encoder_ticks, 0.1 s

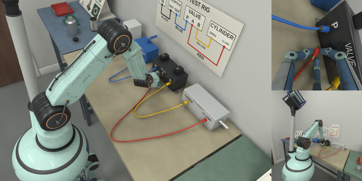R joints -11 40 113 -35 -32 78, 580 200 20, 63 45 -64, 75 -57 34, 24, tips 0 -21 146, 17 10 147, -16 10 146. Torso joints 280. Base. Camera 45 -589 924, 31 61 -73, 90 -43 2
1925,2502,3329,1646,1681,2931,24,0,-21,146,17,10,147,-16,10,146,280,0,0,2048

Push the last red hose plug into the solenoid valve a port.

1940,2508,3328,1599,1643,2938,32,0,-24,147,20,11,147,-22,12,146,280,0,0,2048
